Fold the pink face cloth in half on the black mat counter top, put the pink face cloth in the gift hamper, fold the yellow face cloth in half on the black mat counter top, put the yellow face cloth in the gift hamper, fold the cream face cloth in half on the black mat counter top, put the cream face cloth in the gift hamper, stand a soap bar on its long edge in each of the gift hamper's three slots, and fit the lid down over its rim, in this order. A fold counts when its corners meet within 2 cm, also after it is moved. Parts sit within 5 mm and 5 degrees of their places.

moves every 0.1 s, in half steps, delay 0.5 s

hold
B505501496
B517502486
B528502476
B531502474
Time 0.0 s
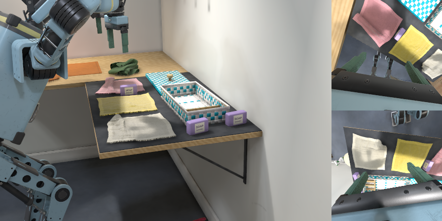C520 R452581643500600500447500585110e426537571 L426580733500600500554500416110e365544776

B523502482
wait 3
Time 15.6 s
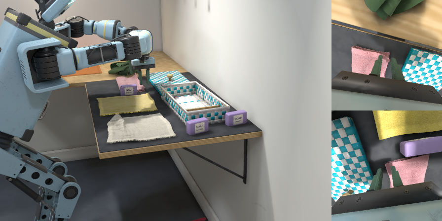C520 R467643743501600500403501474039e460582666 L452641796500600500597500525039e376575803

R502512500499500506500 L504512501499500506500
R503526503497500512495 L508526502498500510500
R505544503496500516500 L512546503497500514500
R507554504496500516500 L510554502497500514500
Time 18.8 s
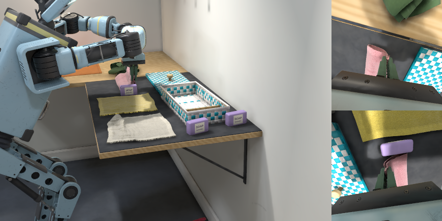C520 R456638741499600500403499474005e461579664 L443637793499600500597501526004e369572806

hold
hold
R498490500 L498488500
R494474499 L496474499
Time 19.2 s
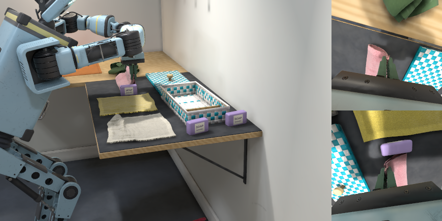C520 R456638741499600500403499474005e461578664 L443637793500600500597500526004e368571807

R490450498 L490452498
R487432495 L484432496
R483418494e492454498 L483416496
R481414493e488446497 L483412494
R481416493 L483416494
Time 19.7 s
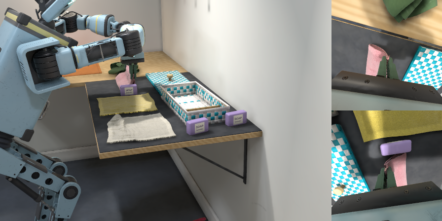C520 R455635741499600500403499474005e461577664 L443634792500600500597500526004e367570807

R485426494 L484426496
R490444498 L490444498e491474494
R492466498 L494466499e493480494
R496486499 L496486499
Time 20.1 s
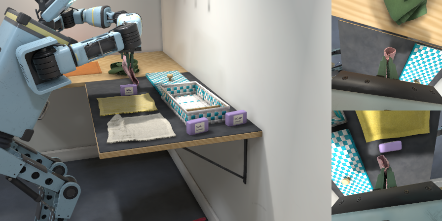C520 R452618740500600500403500474005e459568663 L439617791500600500597500526004e364563807

R500496500
hold
hold
hold
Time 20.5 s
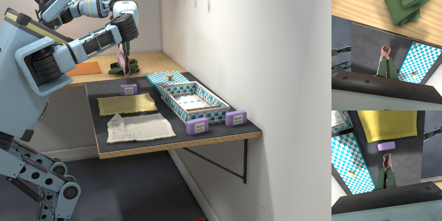C520 R449606739499600500403499474005e457562663 L437605791500600500597500526004e361558806

hold
hold
hold
hold
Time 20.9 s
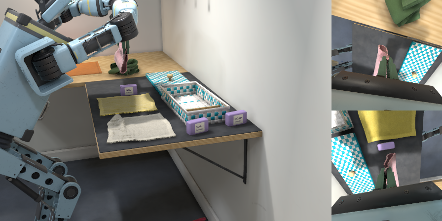C520 R449605740499600500403499474005e457561663 L436604791500600500597500526004e361557806

hold
hold
hold
hold
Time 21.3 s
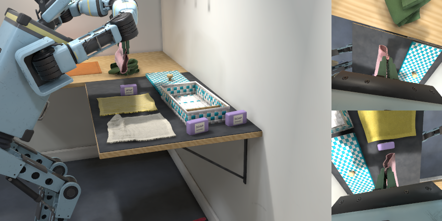C520 R449605740499600500403499474005e457561663 L437604791500600500597500526004e361557806

hold
hold
hold
hold
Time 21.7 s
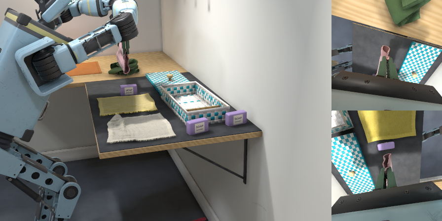C520 R449605740499600500403499474005e457561663 L437604791500600500597500526004e361557806

hold
hold
B500499498
B502494489
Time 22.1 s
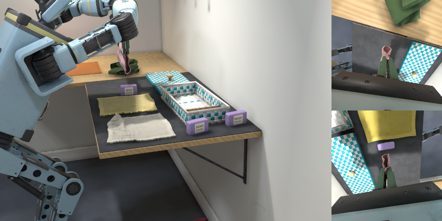C520 R449605740499600500403499474005e457561663 L437604791500600500597500526004e361557806

B504486476
B506478464
B507472455
B507469450
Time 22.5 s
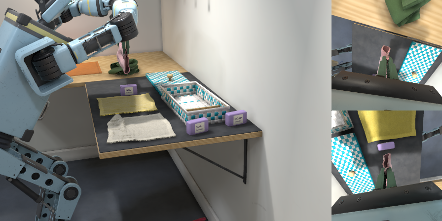C520 R449605739499600500403499475005e457561663 L437604791500600500597500526004e362557805

B507470450
B507473455
B506478463
B503486475
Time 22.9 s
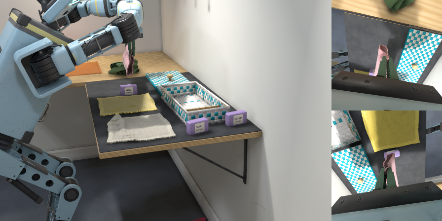C520 R462605722499600500401499484005e462561645 L454604774500600500599500516004e381557796

B501494489
hold
hold
hold
